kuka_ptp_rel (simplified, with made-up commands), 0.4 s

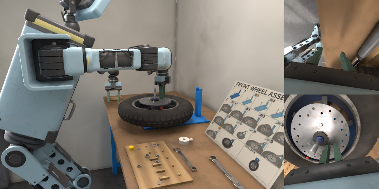R joints 115 -4 -95 59 91 -86 104, 556 60 153, 1 -1 -100, 66 75 0, 14. L joints 88 90 -88 123 100 -61 -76, 317 359 70, -9 -40 -91, 98 -19 -1, 57. Torso joints 420. Base. Camera 158 -994 449, 25 94 -25, 97 -26 -2

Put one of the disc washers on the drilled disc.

R: PTP_REL {A1 -0.13, A2 -0.41, A3 -0.03, A4 -0.74, A5 0.11, A6 -0.41, A7 -0.35}
R: GRIP(29.2)
